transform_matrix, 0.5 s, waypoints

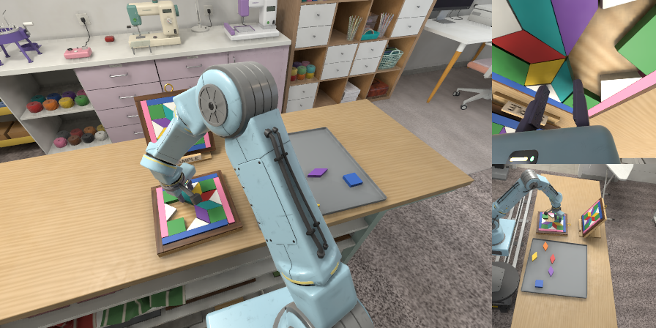R 507 224 907, 9 -9 -99, -73 67 -13, 40. Base. Head -17 45. Camera 18 161 1507, 68 -21 -71, -29 -96 0
matrix: -0.673 -0.733 0.095 0.507 -0.739 0.667 -0.090 0.224 0.003 -0.131 -0.991 0.907; gripper: 0.040
base: 0.000 0.000 0.000
head: -0.297 0.784

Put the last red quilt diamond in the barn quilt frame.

matrix: -0.677 -0.730 0.090 0.505 -0.736 0.672 -0.085 0.181 0.002 -0.124 -0.992 0.937
